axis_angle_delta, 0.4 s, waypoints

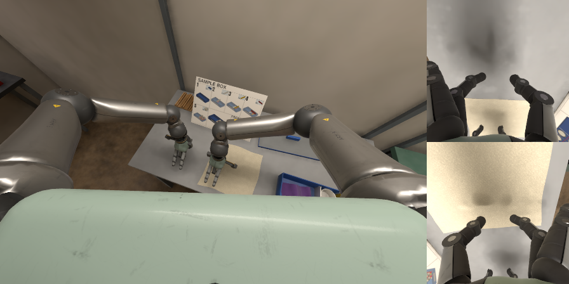R 379 -11 68, 1 1 -100, -93 37 0, 44, tips 0 -32 145, 23 103 129, 0 30 147, -23 102 129. L 460 168 69, 1 -1 -100, 93 -38 1, 43, tips 0 31 145, 23 -101 130, 0 -30 147, -23 -102 129. Base. Camera 121 4 824, 47 1 -88, 3 -100 0

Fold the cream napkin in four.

right position: 0.0 -0.1 0.0; gripper: 4.4; thumb: 0.0 0.0 0.0; index: 0.0 -0.1 0.0; middle: 0.0 0.0 0.0; ring: 0.0 0.0 -0.1
left position: 0.0 -0.1 0.0; gripper: 4.3; thumb: 0.0 0.0 0.0; index: 0.0 -0.1 -0.1; middle: 0.0 0.0 0.0; ring: 0.0 0.0 0.0
base: -2.1 -10.9 -0.1
